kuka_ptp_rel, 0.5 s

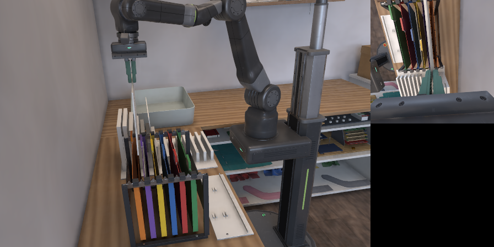R joints -25 35 45 -1 99 115, 612 181 510, 2 0 -100, 100 -1 2, 4. Torso joints 526. Base. Camera 592 1194 766, -14 -91 -40, -98 17 -5

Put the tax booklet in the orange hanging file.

PTP_REL {A1 -5.05, A2 3.49, A3 -5.28, A4 -0.90, A5 0.13, A6 4.98}
GRIP(0.0)
